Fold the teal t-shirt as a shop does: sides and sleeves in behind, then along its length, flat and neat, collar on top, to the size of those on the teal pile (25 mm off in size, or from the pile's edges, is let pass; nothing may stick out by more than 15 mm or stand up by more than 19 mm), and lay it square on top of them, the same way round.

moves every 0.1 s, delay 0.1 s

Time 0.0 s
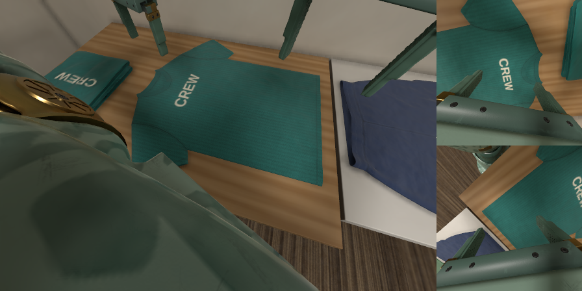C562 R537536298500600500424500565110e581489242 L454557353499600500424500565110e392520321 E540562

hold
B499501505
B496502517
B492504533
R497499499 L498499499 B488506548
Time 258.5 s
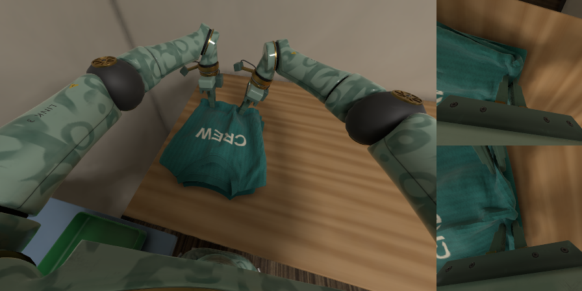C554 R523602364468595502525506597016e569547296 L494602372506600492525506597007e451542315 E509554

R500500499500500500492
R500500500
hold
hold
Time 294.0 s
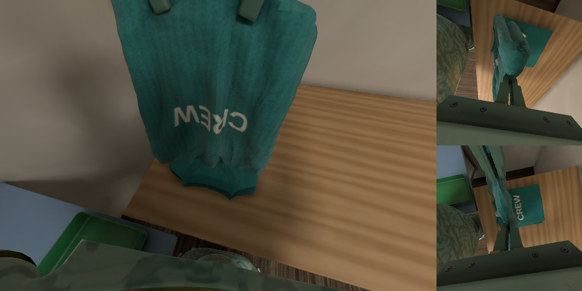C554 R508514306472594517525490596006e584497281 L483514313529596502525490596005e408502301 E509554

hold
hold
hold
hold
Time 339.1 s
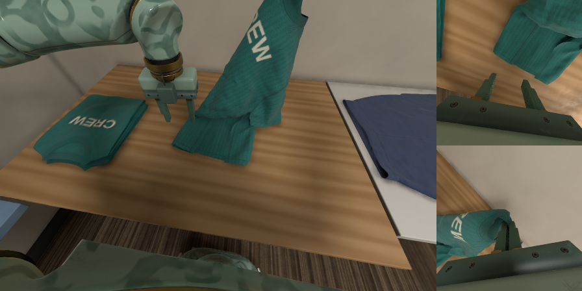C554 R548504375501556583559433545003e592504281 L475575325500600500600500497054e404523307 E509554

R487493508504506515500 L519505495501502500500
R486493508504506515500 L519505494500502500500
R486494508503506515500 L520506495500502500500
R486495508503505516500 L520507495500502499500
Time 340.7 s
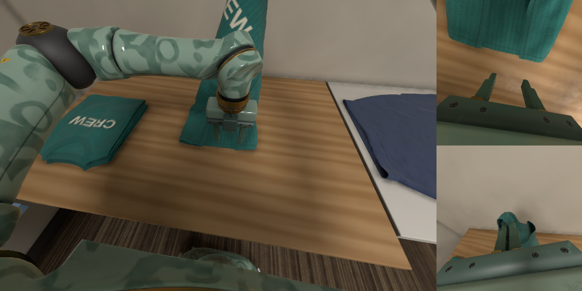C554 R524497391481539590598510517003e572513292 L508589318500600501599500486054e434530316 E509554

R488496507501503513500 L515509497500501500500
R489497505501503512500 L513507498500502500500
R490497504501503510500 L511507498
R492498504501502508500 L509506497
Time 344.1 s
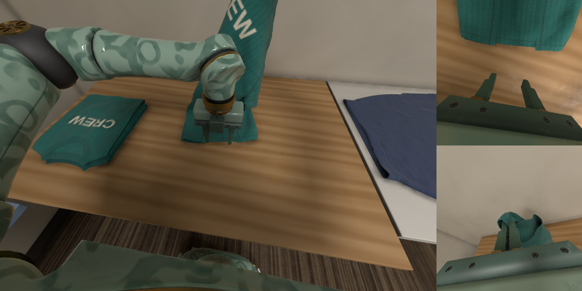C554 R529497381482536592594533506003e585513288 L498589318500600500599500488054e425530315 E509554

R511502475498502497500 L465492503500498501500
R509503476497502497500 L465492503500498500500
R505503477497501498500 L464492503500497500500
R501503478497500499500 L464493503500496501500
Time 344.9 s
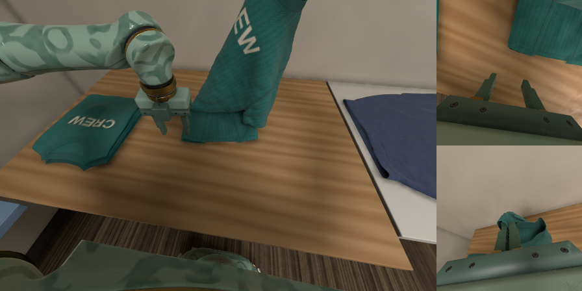C554 R533500361485544589596529501003e597509281 L467584322500600500600500499054e396527303 E509554

R489504470495498502500 L460494503500495501500
R488504469495498503500 L460494503500495500500
R487503469495498503500 L462495503500495500500
R487504471495498502500 L464496503500495501500
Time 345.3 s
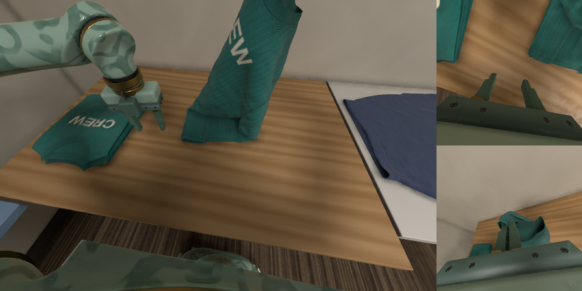C554 R528502348481549585595533502003e599507279 L449581323500600500600500506054e383527293 E509554

R487504474496498502500 L468497503500495501500
R486503476496498503500 L471498503500495500500
R484502478496497504500 L474499503500496500500
R482502481497496505500 L476499503500497501500
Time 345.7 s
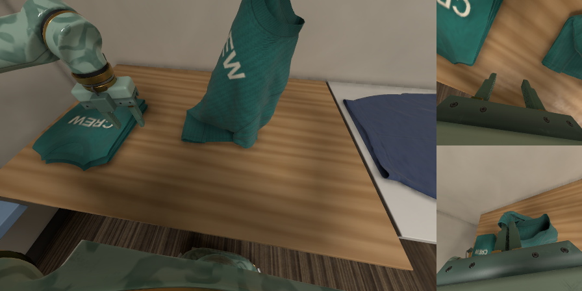C554 R522504337477553581593536503003e598505278 L435580325500600500599500514054e375528284 E509554

R478503484498496507500 L478499503500498501500
R474502486499497507500 L478500503500498500500
R470502489499497507500 L479500503500497500500
R469501491498496506500 L480499503500497500500
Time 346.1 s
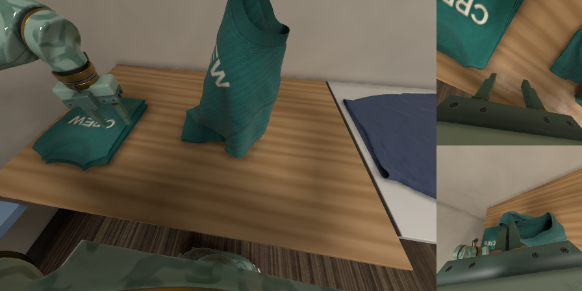C554 R513505330468554578589544506003e595506281 L425580326500600500599500517054e371530278 E509554

R469502494498496506500 L483499502500498500500
R469502497499496507500 L485499502500498501500
R470501500499496507500 L487500502500497501500
R472500504499496507500 L490500502
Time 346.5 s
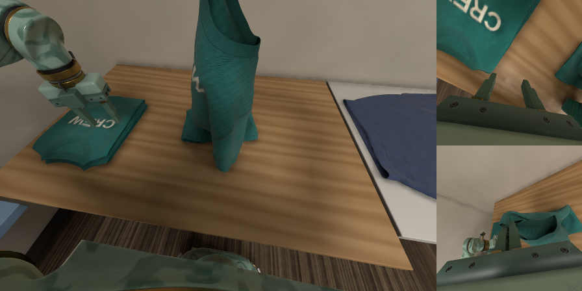C554 R500506328459552575585553509003e587508286 L417580328500600500598500521054e369531274 E509554

R475500507499497506500 L493500500500498500500
R477500510500498506500 L495499500
R478499512502498505500 L496499500
R477500513502498505500 L497499500
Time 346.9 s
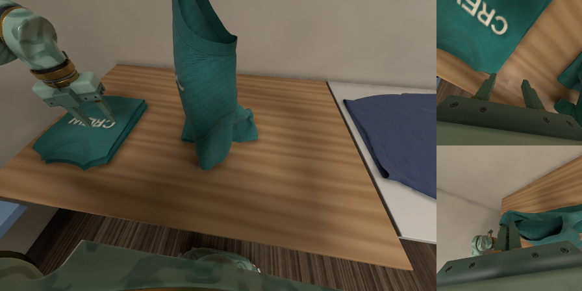C554 R488506331452549572579560512003e579511290 L414580328500600500597500524054e368531273 E509554

R477499514502498504500 L497499500
R476499515502498504500
R477499515502499504500 L498500500
R478499515502499505500
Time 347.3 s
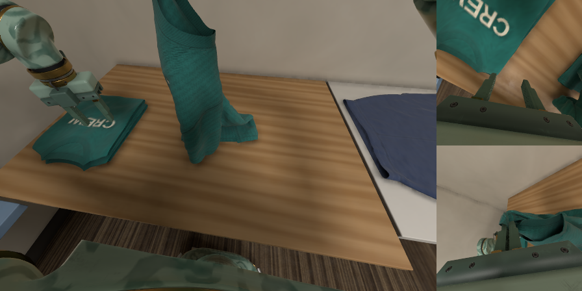C554 R478506338447545572575564516003e571515293 L413580329500600500597501524054e368531272 E509554

R480499514502499504500 L499500499
R482499513502499503500 L499499499
R484499512502499503500
R486499511501499503500 L499499500
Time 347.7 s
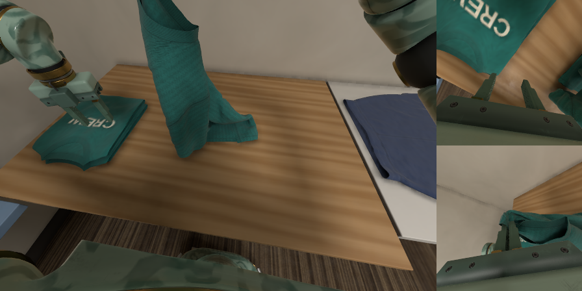C554 R469506345444540572572567518003e563518295 L412580329499600500597501524054e368532272 E509554

R488498510501499503500e490499500
R489498508e492496499
R492498506e494497499
R494500505501500501500
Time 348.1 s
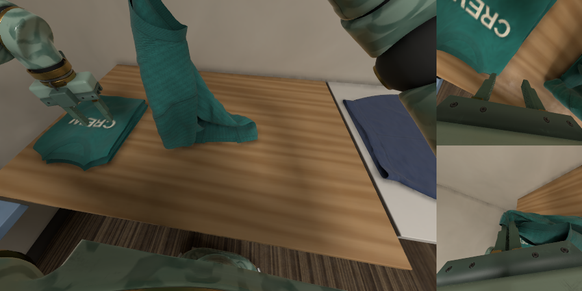C554 R464507350442538572569569520003e558519295 L412580329499600500597501524054e368532272 E509554

hold
hold
hold
hold
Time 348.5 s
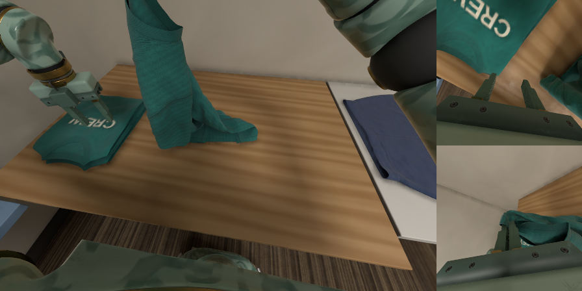C554 R462507351441537572569570520003e557519295 L412580329499600500597501524054e368532272 E509554

hold
hold
hold
hold
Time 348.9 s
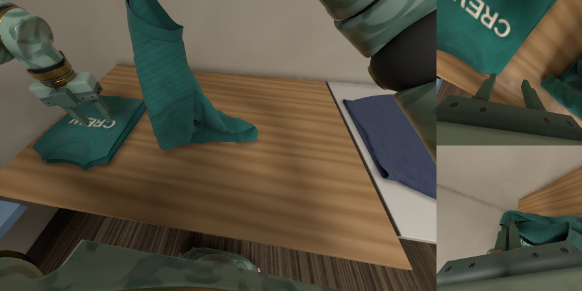C554 R462507351441537572569570520003e557519295 L412580329499600500597501524054e368532272 E509554

hold
hold
hold
hold
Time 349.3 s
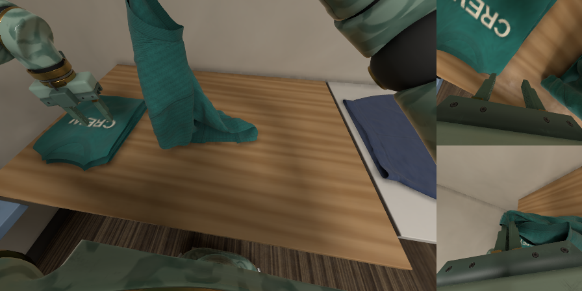C554 R462507351441537572569570520003e557519295 L412580329499600500597501524054e368532272 E509554

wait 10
R500498500500500501500
R499498503
R498497506499501502500
R497496510499502503500
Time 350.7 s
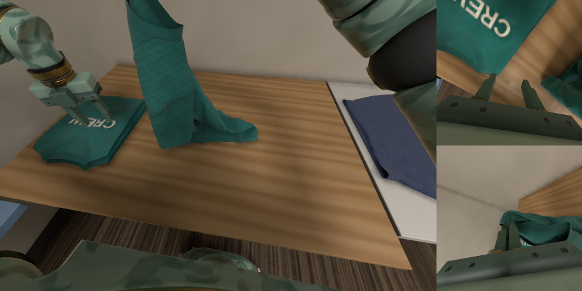C554 R462506352441537572568570520003e556519295 L412580329499600500597501524054e368532272 E509554

R497495513499503504500e493497499
R497495517499503504500e492493498
R498494520498504505500e489493498
R499494522498504506500e487495499
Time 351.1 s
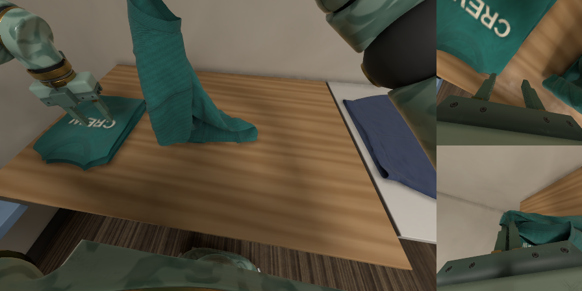C554 R461505359443535574565574515003e553517295 L412580329499600500597501524054e368532272 E509554

R500494523498505506500e490495497
R502494523498505507500e489496498
R504494521498505507500
R506495520497505506500
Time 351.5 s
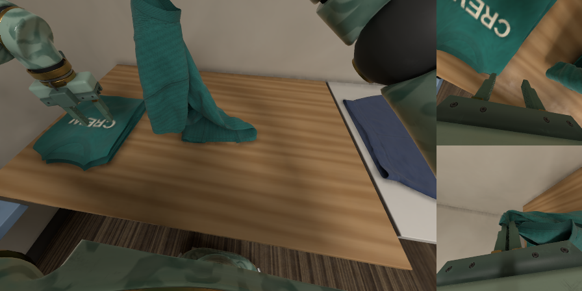C554 R461503369445533577559580508003e548515294 L412580329499600500597501524054e368532272 E509554

R507497520497505506500
R509498519498505505500
R512498517499505504500e498496499
R514498516499505503500e500494498
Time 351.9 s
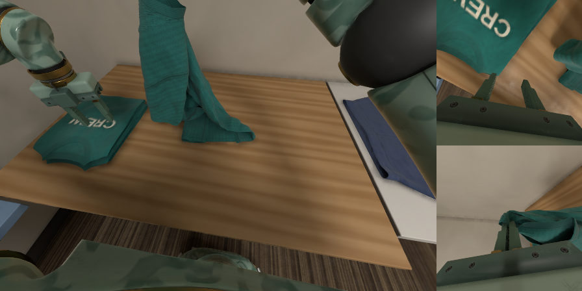C554 R465502378448532579553585501003e544516293 L412580329499600500597501524054e368532272 E509554

R515499516499505503500
R516499516499505503500
R517500516499506503500
R518500515499506503500
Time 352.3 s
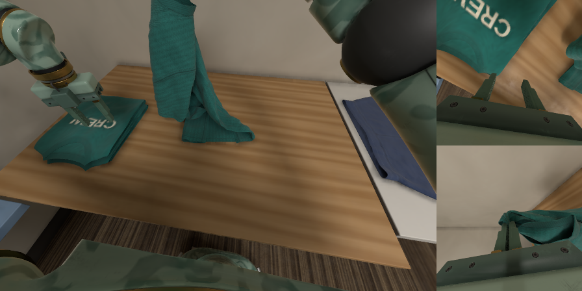C554 R472502385452531582549587496003e544515293 L412581329499600500597501524054e368532272 E509554

R519499513499505503500
R521499512499505502500
R522500512498505502500
R523501511498505503500
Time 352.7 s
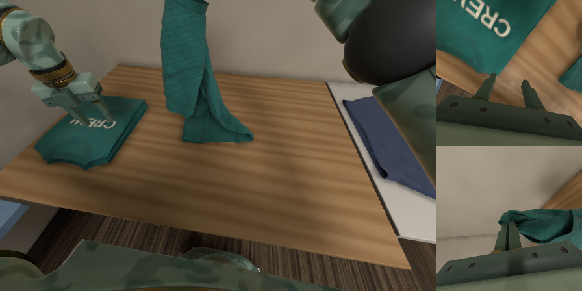C554 R480502391458531585545589490003e545515293 L412581329499600500597501524054e368532272 E509554

R522500509499505503500
R520500507500504502500
R517500505499503501500
R514500504499502501500
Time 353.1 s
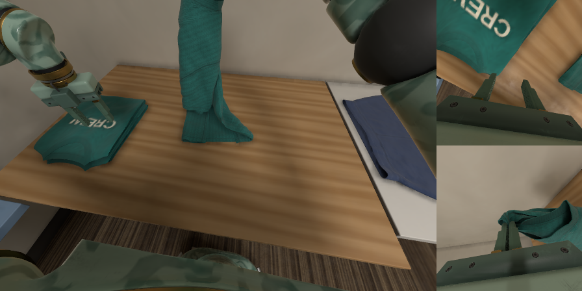C554 R489503395462531587541590486003e548515294 L412581329499600500597501524054e368532272 E509554

R510500502500502501500
R505500501
hold
R500498499
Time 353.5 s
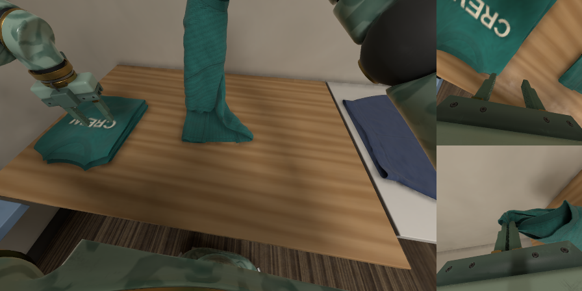C554 R493503396464531588540590485003e551516294 L412581329499600500597501524054e368532272 E509554

hold
hold
hold
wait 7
L505499499
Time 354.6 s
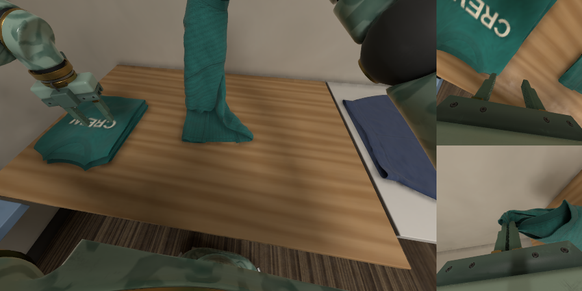C554 R492503396464531588540590485003e551516294 L412581329499600500597501524054e368532272 E509554

L510499498
L515500498501501500500
L519500498501502500500
L524499497500502500500
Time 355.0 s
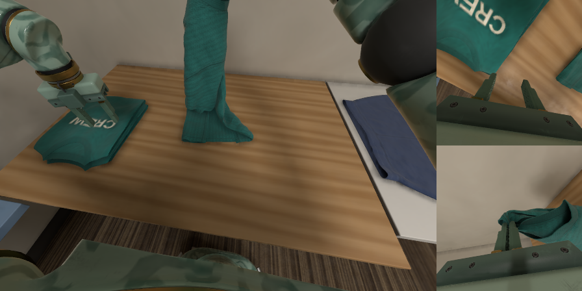C554 R492503396464531588540590485003e551516294 L417581329499600501597501523054e369531274 E509554

L528499497500502500500
L533499498500503500500
L537499498500503499500e515493522
L540499498500503499500
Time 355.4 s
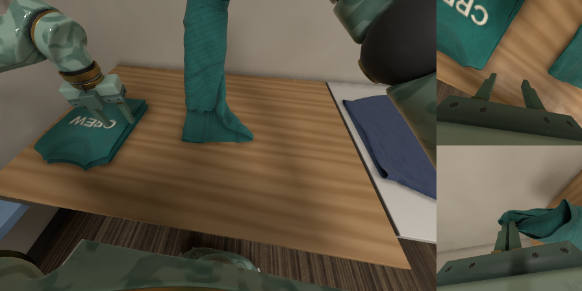C554 R492503396464531588540590485003e551516294 L430581328499600500598501519054e373530281 E509554

L540499498500503500500
L539499499500504500500
L539499499500504499500
L539499500500503499500
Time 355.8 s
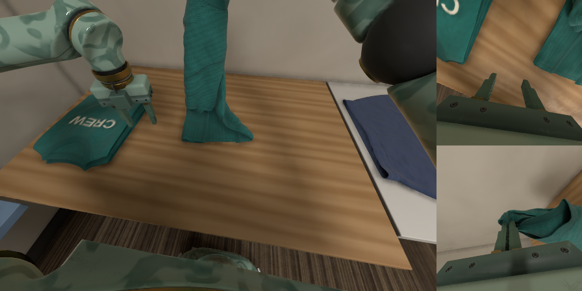C554 R492503396464531588540590485003e551515294 L447580327499600500599501514054e382527291 E509554

L539500500500503500500
L539499501500503500500
L538500502500503499500
L539501502
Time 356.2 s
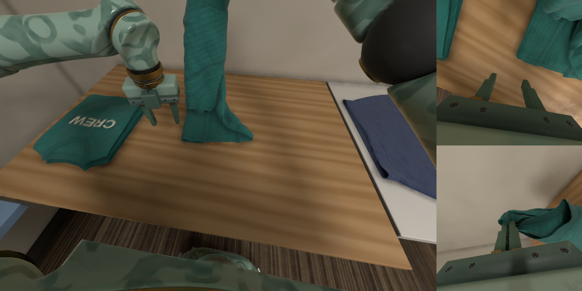C554 R492503396464531588540590485003e551515294 L464580328499600500600501510054e394526302 E509554

L540502502501502499500
L540504503501502500500
L540506503
L539507504500501500500
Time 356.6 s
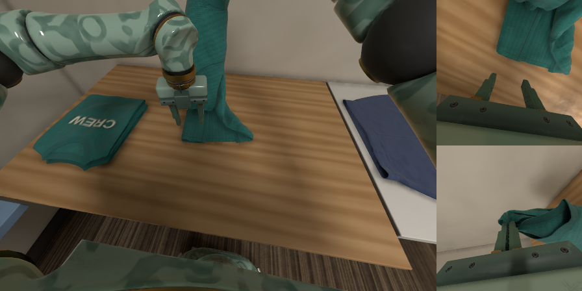C554 R492503396464531588540590485003e551515294 L481582329500600500600500507054e409526310 E509554

L539508505500502499500
L538510505500502499500
L538511505
L537512506501502500500
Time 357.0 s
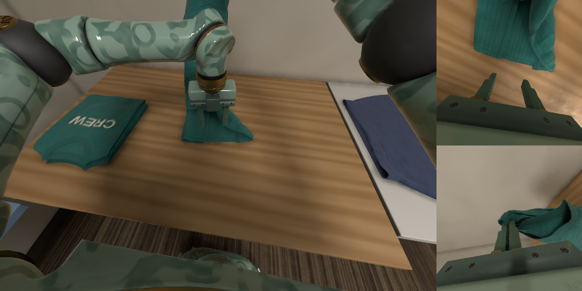C554 R492503396464531588540590485003e551515294 L498586331500600500600500505054e425528315 E509554

L536512507
L535513507
L532514507500501499500
L528515506
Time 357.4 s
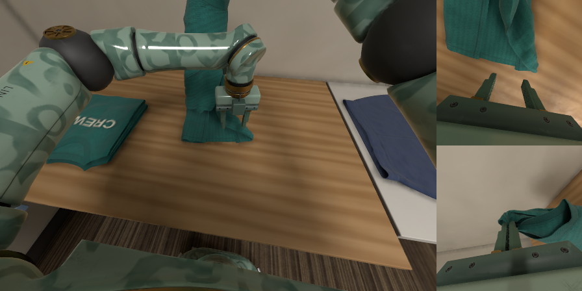C554 R492503396464531588540590485003e551515294 L513592334499600500600501503054e441532316 E509554

L524516506
L519516505
L515513505
L511510503
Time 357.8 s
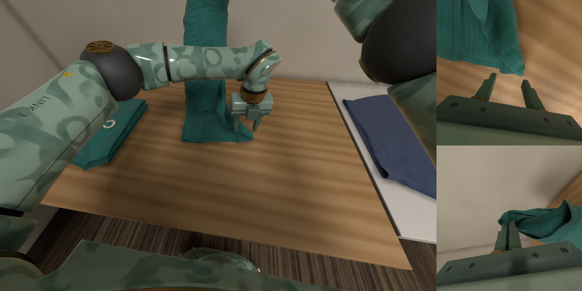C554 R492503396464531588540590485003e551515294 L523599336500600500600500502054e453536315 E509554

L508507502
L505504501
hold
hold
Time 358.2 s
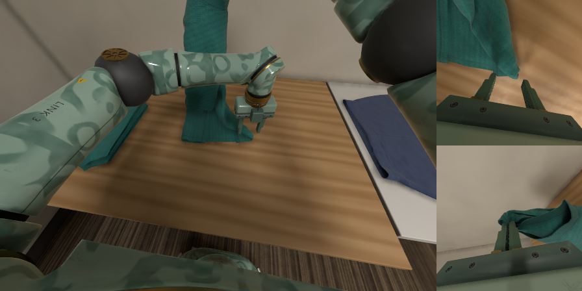C554 R492503396464531588540590485003e551515294 L526602337500600500600500502054e457539314 E509554

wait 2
L499502500
L499506501
L500510502
L500512502
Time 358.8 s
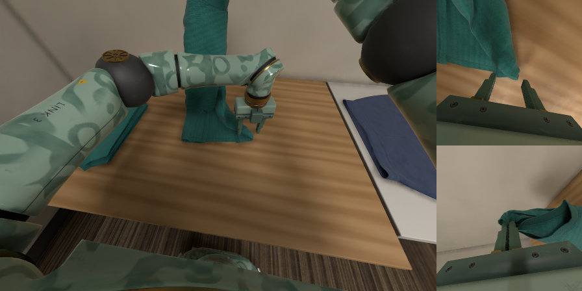C554 R492503396464531588540590485003e551515294 L526603338500600500600500502054e457539314 E509554

L499514502
L499514502
L499511501
L500508501
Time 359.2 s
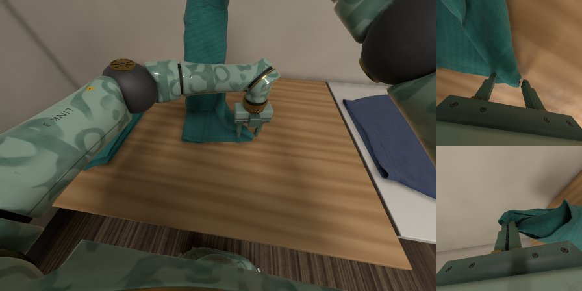C554 R492503396464531588540590485003e551515294 L525609339500600500600500502054e458543314 E509554

L500504500
hold
hold
hold
hold
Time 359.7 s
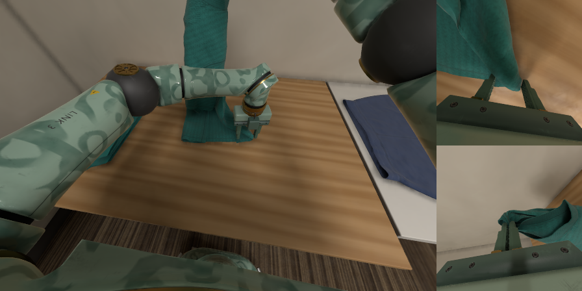C554 R492503396464531588540590485003e551515294 L525611339500600500600500502054e458544313 E509554

hold
L500499499
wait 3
L500500499
L500502499
L500503499
L500502499
L500502500
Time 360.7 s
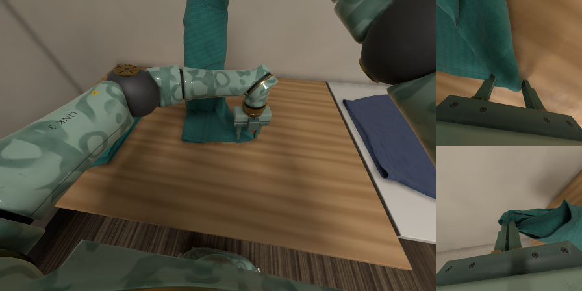C554 R492503396464531588540590485003e551515294 L525612339500600500600500502054e458545313 E509554

L500503500500500500496
L500503499
L500503499
hold
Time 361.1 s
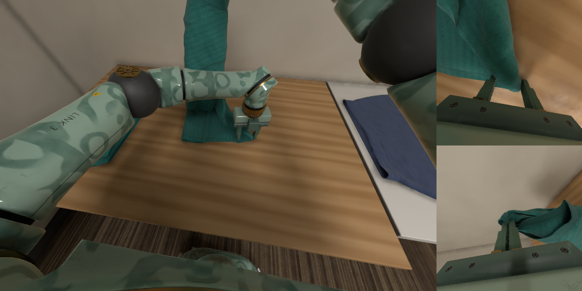C554 R492503396464531588540590485003e551515294 L525613339500600500600500502050e459545313 E509554

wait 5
L500503499
hold
hold
hold
L500502499
hold
hold
L500503499
hold
hold
hold
hold
L500502499
hold
L500503499
hold
hold
hold
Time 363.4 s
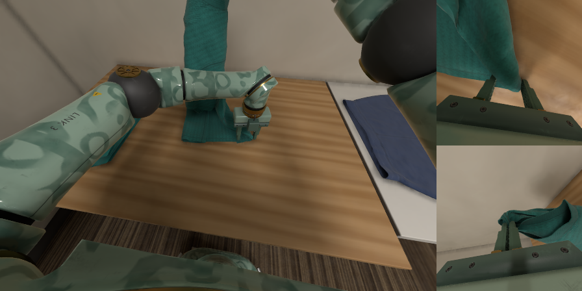C554 R492503396464531588540590485003e551515294 L525613339499600501600501502050e459545313 E509554

hold
hold
hold
hold
L500502499
hold
L500503499
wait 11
L500502499
hold
L500503499
hold
hold
L500503499500500500494
hold
L500502499500500499497
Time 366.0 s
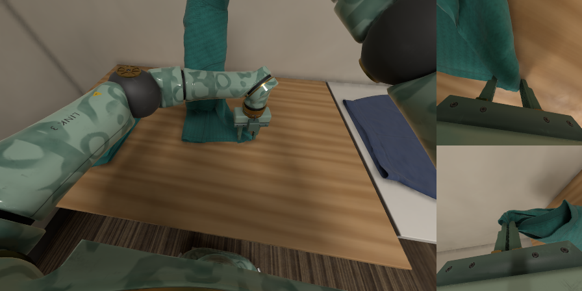C554 R492503396464531588540590485003e551515294 L525613339499600501600501502044e459545313 E509554

L501503499499500499490
L501503500499500499496
hold
L500503499500500499495
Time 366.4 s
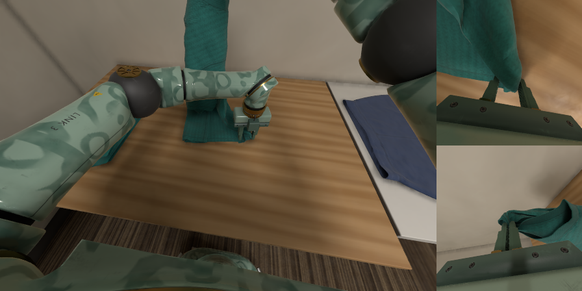C554 R492503396464531588540590485003e551515294 L525613339499600500600501502038e459545313 E509554

hold
L500502499500500499497
hold
L501503500500500500495
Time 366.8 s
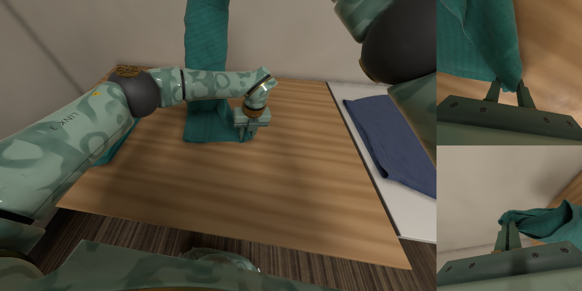C554 R492503396464531588540590485003e551515294 L525613339500600501600500502030e459545313 E509554

hold
L501503499500500499493
hold
R500500500 L500502499499500499492
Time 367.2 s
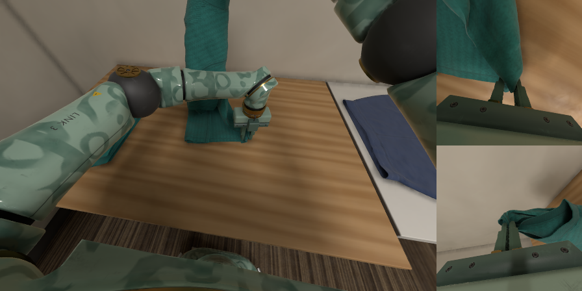C554 R492503396464531588540590485003e551515294 L525613339500600501600500502019e459545313 E509554

hold
L500503499500500500497
hold
L501503499500500500496
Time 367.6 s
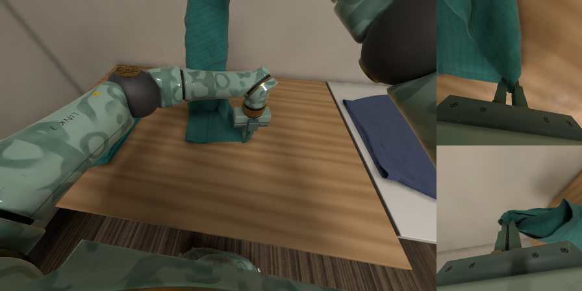C554 R492503396464531588540590485003e551515294 L525613339500600501600500502011e459545313 E509554

hold
L500503499499500500497
hold
L500502500500500499497
